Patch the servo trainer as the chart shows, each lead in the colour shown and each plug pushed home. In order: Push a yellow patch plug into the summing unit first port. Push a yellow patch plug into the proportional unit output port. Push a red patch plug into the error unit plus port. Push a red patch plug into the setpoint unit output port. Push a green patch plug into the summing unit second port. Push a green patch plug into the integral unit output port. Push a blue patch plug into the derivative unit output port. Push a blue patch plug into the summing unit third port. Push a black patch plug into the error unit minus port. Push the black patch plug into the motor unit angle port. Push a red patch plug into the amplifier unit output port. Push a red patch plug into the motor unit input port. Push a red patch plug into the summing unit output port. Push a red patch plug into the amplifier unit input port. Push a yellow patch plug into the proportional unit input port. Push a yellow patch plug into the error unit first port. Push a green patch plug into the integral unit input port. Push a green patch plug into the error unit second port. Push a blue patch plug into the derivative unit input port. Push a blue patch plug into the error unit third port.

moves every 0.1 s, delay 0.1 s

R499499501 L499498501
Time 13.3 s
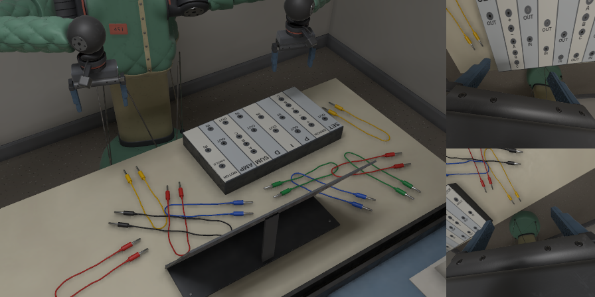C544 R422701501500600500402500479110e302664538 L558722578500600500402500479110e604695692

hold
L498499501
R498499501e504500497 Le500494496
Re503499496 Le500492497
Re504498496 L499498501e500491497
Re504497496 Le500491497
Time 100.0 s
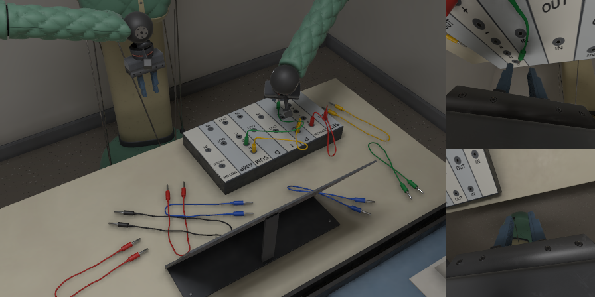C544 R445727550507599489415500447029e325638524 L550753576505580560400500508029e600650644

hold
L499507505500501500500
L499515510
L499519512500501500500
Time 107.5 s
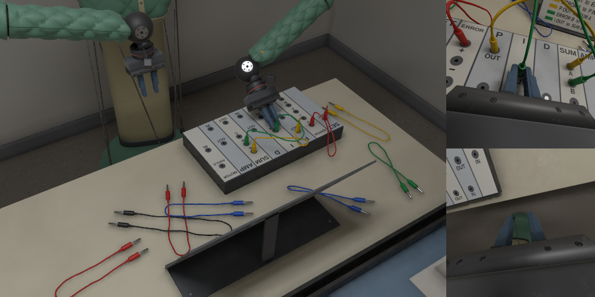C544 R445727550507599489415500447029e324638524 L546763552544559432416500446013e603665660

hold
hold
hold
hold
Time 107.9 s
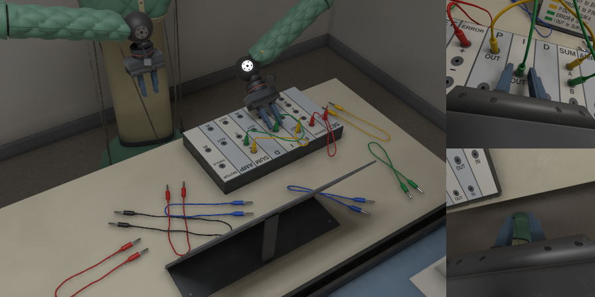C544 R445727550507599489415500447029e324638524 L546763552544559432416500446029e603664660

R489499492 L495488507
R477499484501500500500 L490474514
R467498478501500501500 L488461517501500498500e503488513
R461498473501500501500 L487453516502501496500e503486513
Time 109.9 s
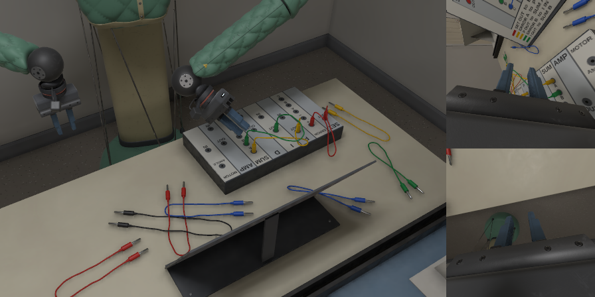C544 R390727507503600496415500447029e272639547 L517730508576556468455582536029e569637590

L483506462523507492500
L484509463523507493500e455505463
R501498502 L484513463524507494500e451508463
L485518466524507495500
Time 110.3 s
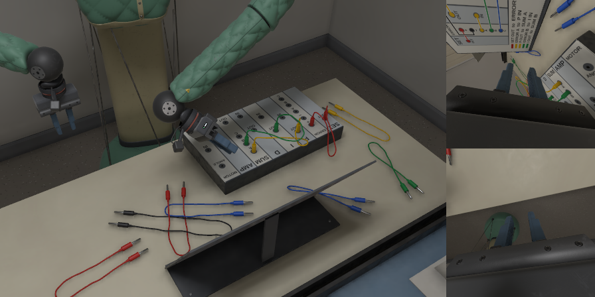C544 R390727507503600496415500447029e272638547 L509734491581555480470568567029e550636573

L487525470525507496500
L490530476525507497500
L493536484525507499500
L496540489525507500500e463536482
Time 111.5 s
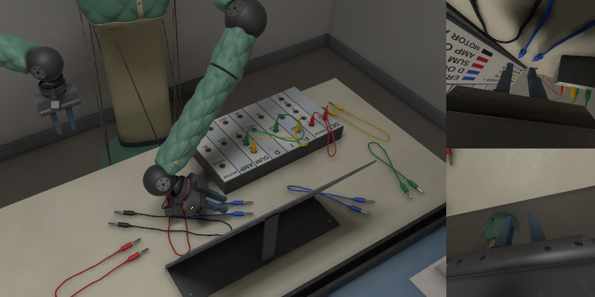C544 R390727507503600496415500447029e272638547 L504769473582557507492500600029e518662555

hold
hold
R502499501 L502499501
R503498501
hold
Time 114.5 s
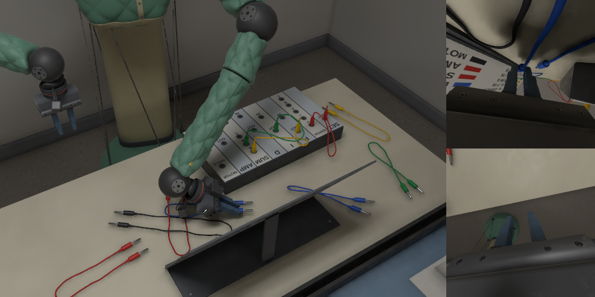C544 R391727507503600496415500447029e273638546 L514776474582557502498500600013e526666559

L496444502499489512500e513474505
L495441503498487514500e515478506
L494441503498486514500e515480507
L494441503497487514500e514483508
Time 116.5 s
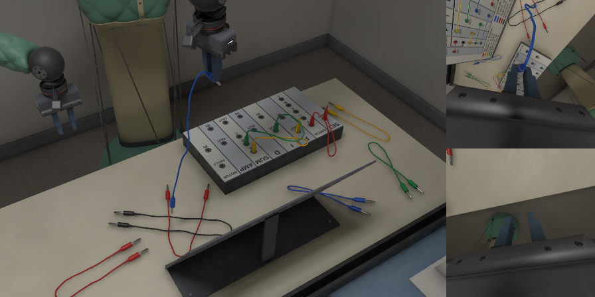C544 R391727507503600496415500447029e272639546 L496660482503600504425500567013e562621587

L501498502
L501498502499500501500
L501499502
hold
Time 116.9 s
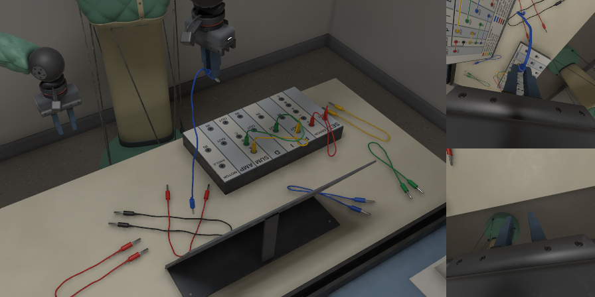C544 R391727507503600496415500447029e272639546 L496659482503600504425500567013e562620587

hold
hold
hold
hold
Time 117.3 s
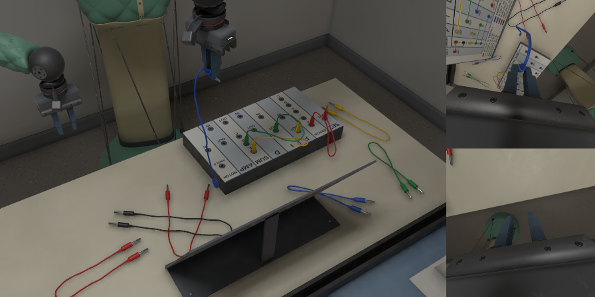C544 R391727507503600496415500447029e272639546 L496659482503600503425500567013e562620587

hold
hold
hold
hold
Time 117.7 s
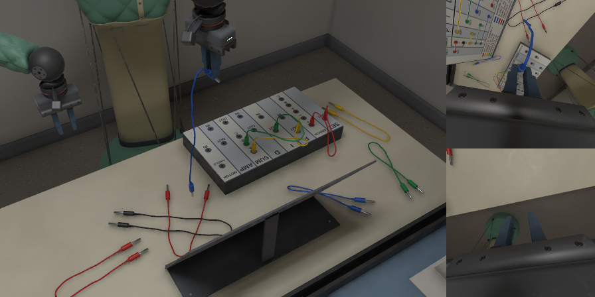C544 R391727507503600496415500447029e272639546 L496660482503600503426500567013e562620587

hold
hold
hold
hold
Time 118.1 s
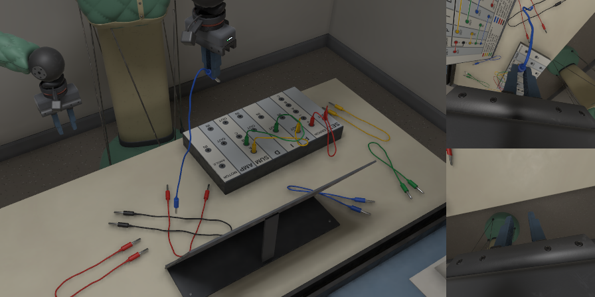C544 R391727507503600496415500447029e272639546 L496660482503600503426500567013e562620587

hold
hold
hold
hold
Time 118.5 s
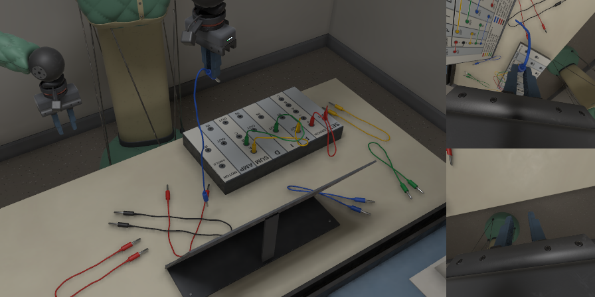C544 R391727507503600496415500447029e272639546 L496660482503600503425500567013e562620587

hold
hold
hold
hold
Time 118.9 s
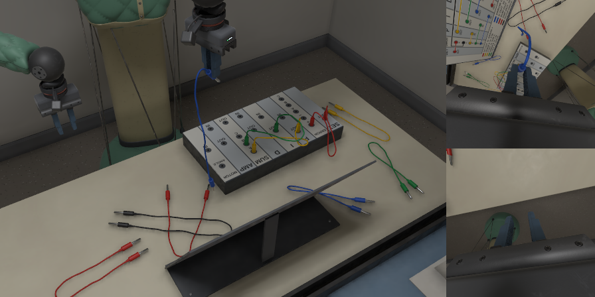C544 R391727507503600496415500447029e272639546 L496660482503600503425500567013e562620587

hold
hold
hold
hold
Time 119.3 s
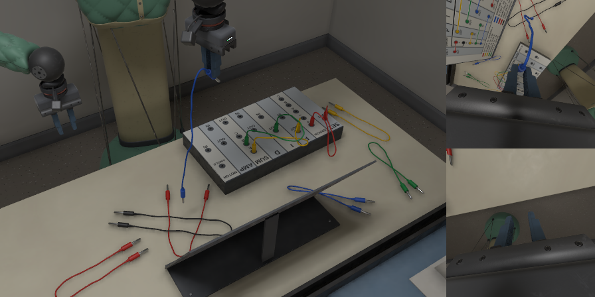C544 R391727507503600496415500447029e272639546 L496660482503600503425500567013e562620587

hold
hold
hold
hold
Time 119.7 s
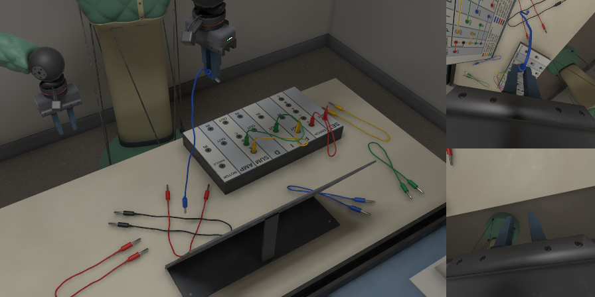C544 R391727507503600496415500447029e272639546 L496660482503600503426500567013e562620587

hold
hold
hold
hold
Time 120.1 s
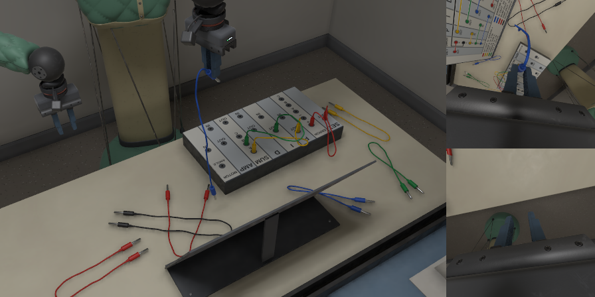C544 R391727507503600496415500447029e272639546 L496660482503600503425500567013e562620587

hold
hold
hold
hold
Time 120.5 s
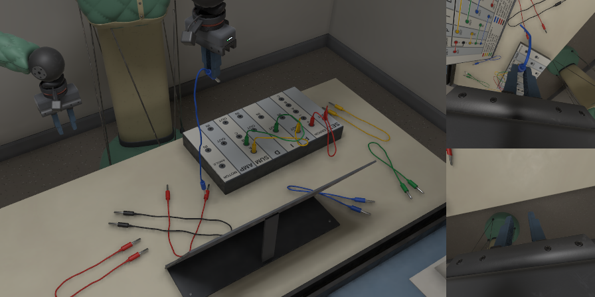C544 R391727507503600496415500447029e272639546 L496660482503600503425500567013e562620587

hold
hold
hold
hold
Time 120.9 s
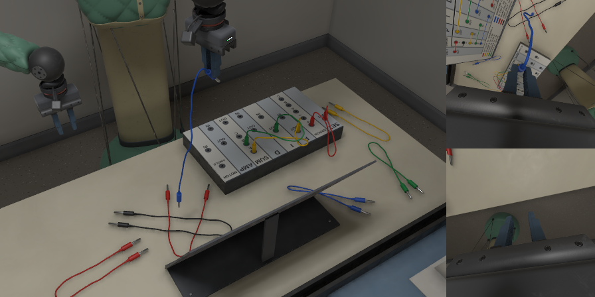C544 R391727507503600496415500447029e272639546 L496660482503600503425500567013e562620587

hold
hold
hold
hold
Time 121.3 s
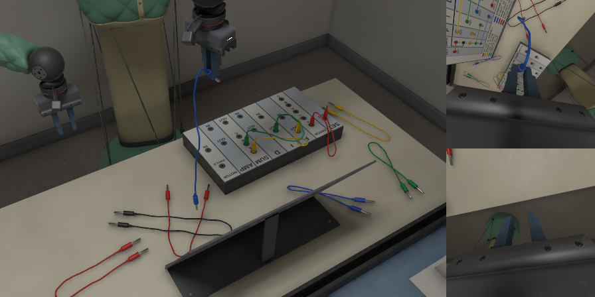C544 R391727507503600496415500447029e272639546 L496660482503600503425500567013e562620587

hold
hold
hold
hold
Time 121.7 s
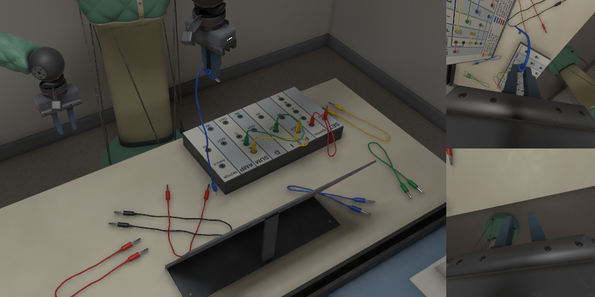C544 R391727507503600496415500447029e272639546 L496660482503600503425500567013e562620587

hold
hold
hold
hold
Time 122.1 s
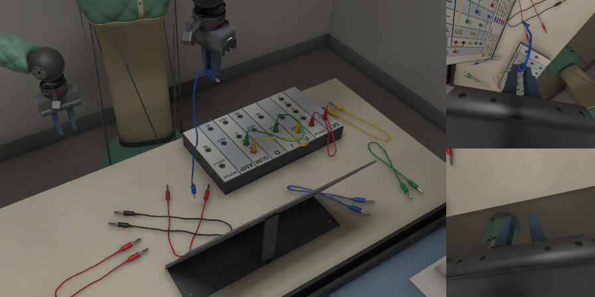C544 R391727507503600496415500447029e272639546 L496660482503600503425500567013e562620587

hold
hold
hold
hold
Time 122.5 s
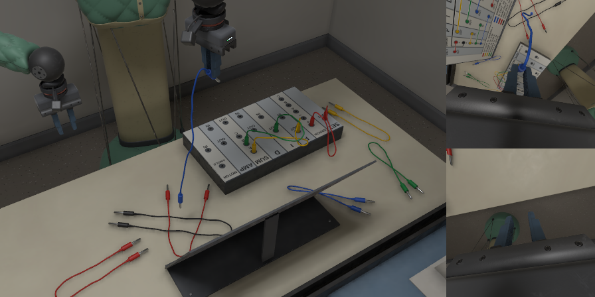C544 R391727507503600496415500447029e272639546 L496660482503600503426500567013e562620587

hold
hold
hold
hold
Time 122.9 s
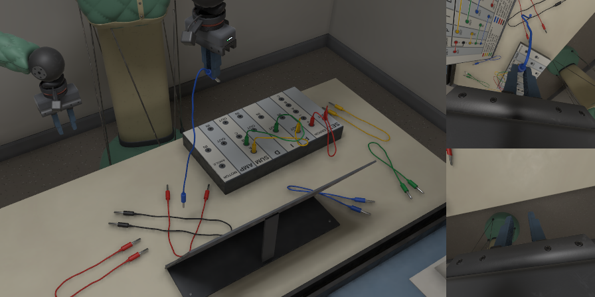C544 R391727507503600496415500447029e272639546 L496660482503600503425500567013e562620587

hold
hold
hold
hold
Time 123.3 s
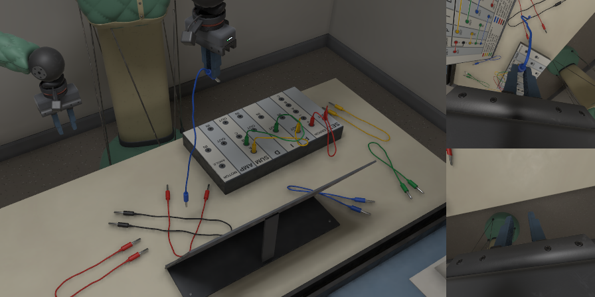C544 R391727507503600496415500447029e272639546 L496660482503600503425500567013e562620587

L500498502
L496500504500499500500e493500493
L491502506
L487502508499499501500
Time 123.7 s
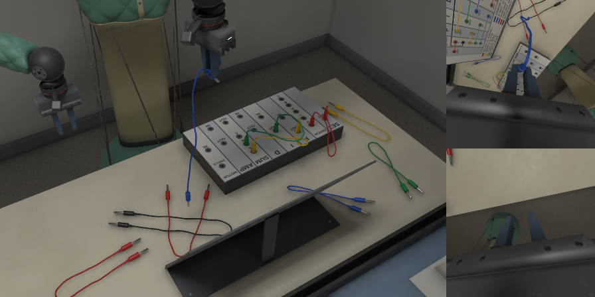C544 R391727507503600496415500447029e272639546 L496660482503600503425500567013e562620587

L483503509498498501500
L479505511497495502500
L476507514497494503500
L473509516496493504500
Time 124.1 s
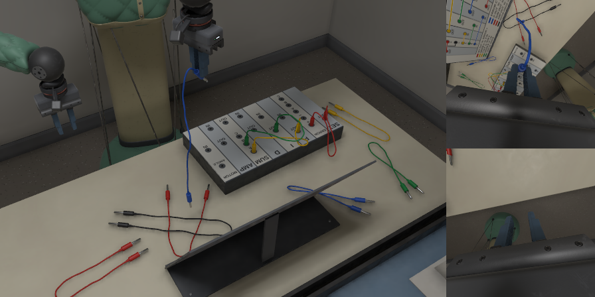C544 R391727507503600496415500447029e272639546 L488662485501600501422500563013e562621587

L468512519495491504500e498507496
L464513521495491504500e498507496
L460515524494490504500e498510495
L459518527493489504500e498510495
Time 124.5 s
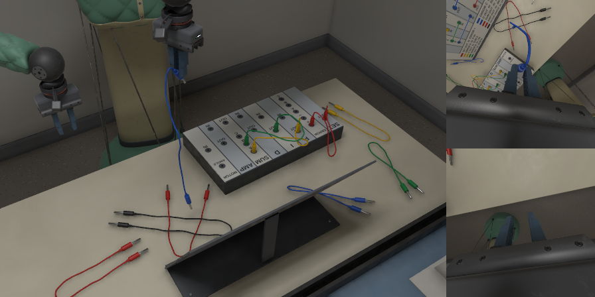C544 R391727507503600496415500447029e272639546 L474668493496600494415500553013e564623588

L458522531492488505500e497509495
L460525534492487504500
L464528537491487504500
L474532539491487503500
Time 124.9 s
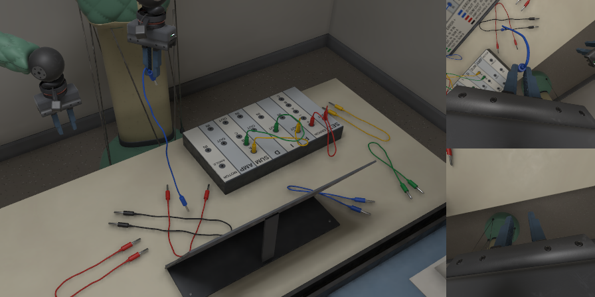C544 R391727507503600496415500447029e272639546 L457676504493598482408501538013e564625587

L486536542492487503500
L504536541491488503500e515518512
L521536539491487502500e523520521
L536533534491487501500
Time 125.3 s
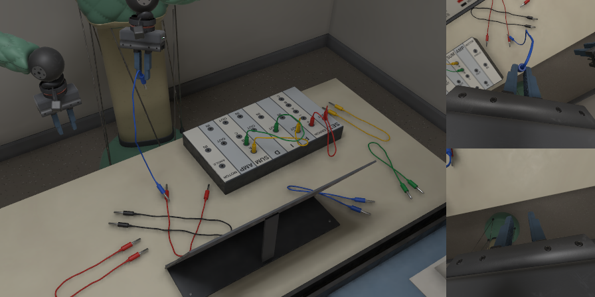C544 R391727507503600496415500447029e273639546 L448691521494595468402500519013e568631590

L545529528491487500500
L550525523491487500500e531523540
L553523520491487499500e531522544
L555521518491486499500e530521547
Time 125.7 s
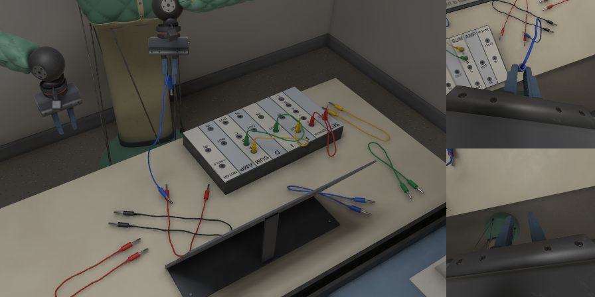C544 R391727508503600495415500447029e273639546 L467707535502588453400500497013e582641606

L554520517492487499500e526519547
L554522518494491498500e524517550
L552523518497496499500e522515554
L552522517e520512559
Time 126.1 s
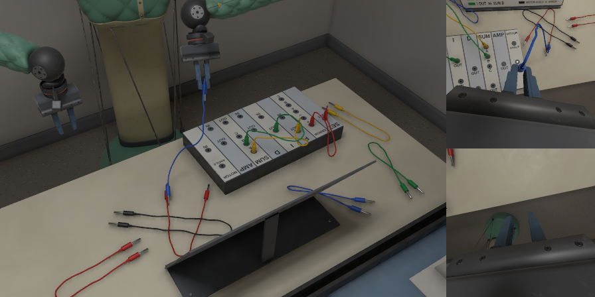C544 R391727508503600496415500447029e273639546 L491717543512582444402500479013e595649629

L552524517500499500500e517510558
L552525516e513508555
L548527516499500499500e510508551
L539532513e505510536
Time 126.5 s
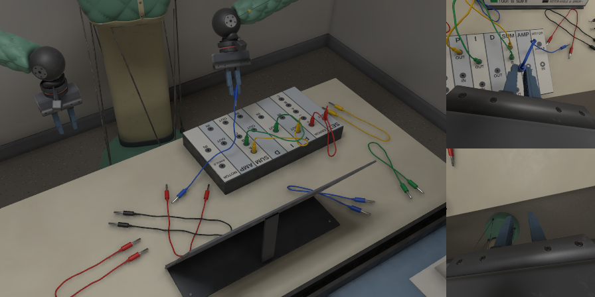C544 R391727508503600495415500447029e273639546 L512727549513581443403500477013e603653657

L530536510e502509521
L516537506
L504535502
L499526500
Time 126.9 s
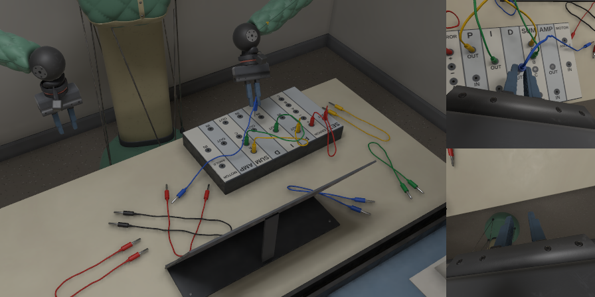C544 R391727508503600495415500447029e273639546 L528744554513581443403500478013e605657669

L498518501
L498508502
L499500502500500500500
hold
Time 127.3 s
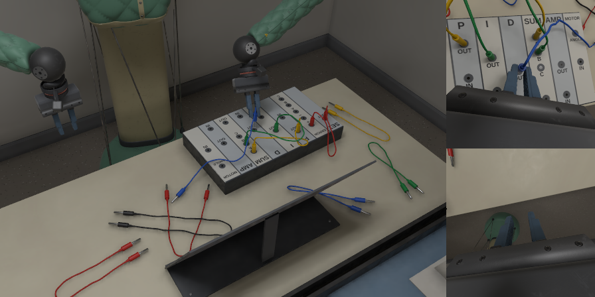C544 R391727507503600496415500447029e273639546 L528753554514581443403500477013e604660667

hold
hold
L499499500
L498499500
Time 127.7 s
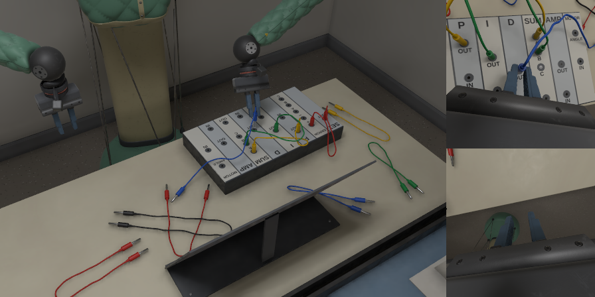C544 R391727508503600495415500447029e273639546 L528753554513581443403500477013e604660667

L497499500
L498498500
hold
hold
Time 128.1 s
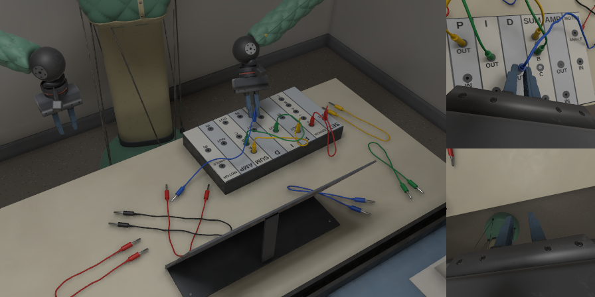C544 R391727508503600496415500447029e273639546 L528754554513581443403500477013e604660666

L499502501
L499505501
L499505500
L499504500
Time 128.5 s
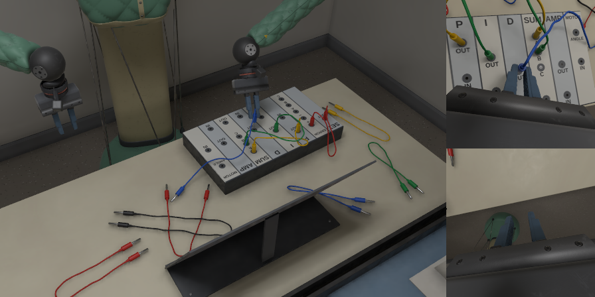C544 R391727508503600495415500447029e273639546 L528754554513581443403500477013e604661666

L498505501
L498505501
L499503501
hold
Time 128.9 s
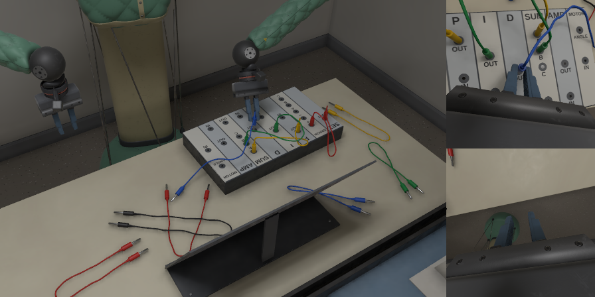C544 R391727508503600496415500447029e273639546 L528758553514581443403500477013e604662664

hold
hold
hold
hold
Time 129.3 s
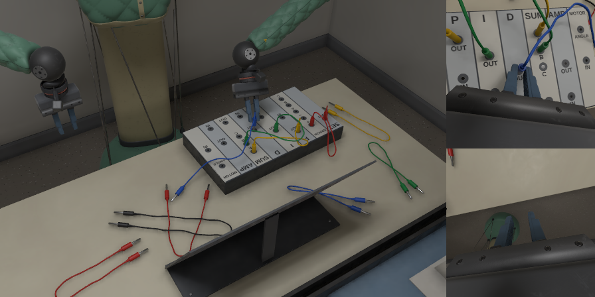C544 R391727508503600495415500447029e273639546 L528758553513581443403500477013e604662665

L499498502
hold
hold
L499503502500500500500e499499491
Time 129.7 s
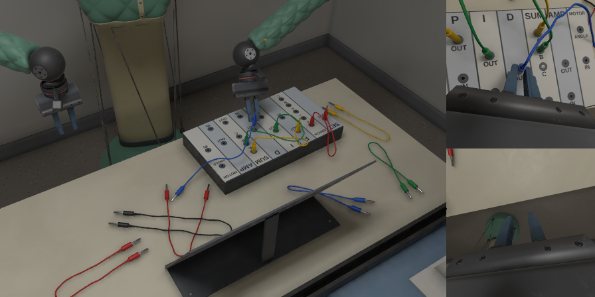C544 R391727508503600496415500447029e273639546 L528758554513581443403500477013e604662665

L499508502
L499509501
L499511501
L499510501
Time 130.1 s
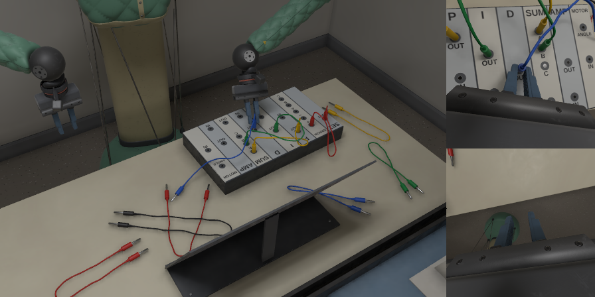C544 R391727508503600495415500447029e273639546 L528761554513580442403500477013e604663664

L499511501
L499512502
L499510502
hold
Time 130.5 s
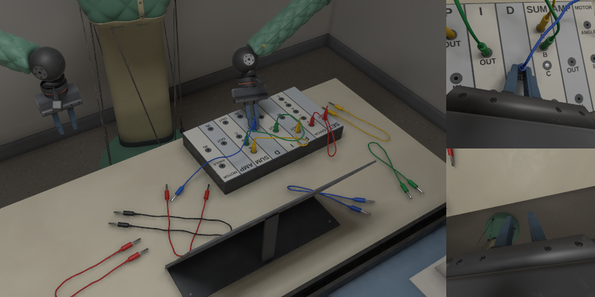C544 R391727508503600496415500447029e273639546 L528764554514580442403500477013e604664663

R499498501
L499501502
L499497502
hold
hold
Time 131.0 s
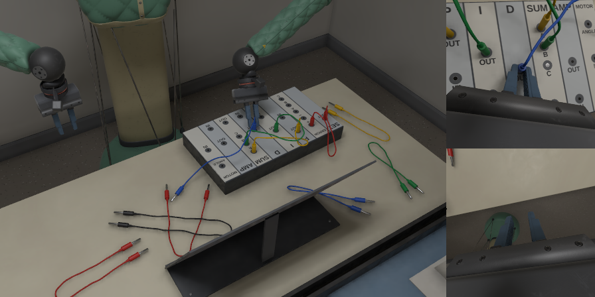C544 R391727507503600496415500447029e273639546 L528764554513581442403500478013e604664663

hold
hold
hold
L498497502500500500516
